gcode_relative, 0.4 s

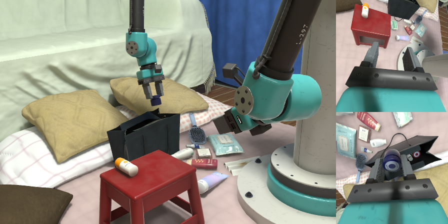R 293 -556 305, 0 31 -95, 100 1 0, 41. L 453 50 422, -5 -87 -50, -99 -4 17, 60. Camera 987 608 726, -51 -79 -34, -83 56 -4

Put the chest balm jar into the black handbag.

T1 G91 G1 X-24.0 Y-58.1 Z-32.2 A-7.5 B-4.2 C12.2 S31.4
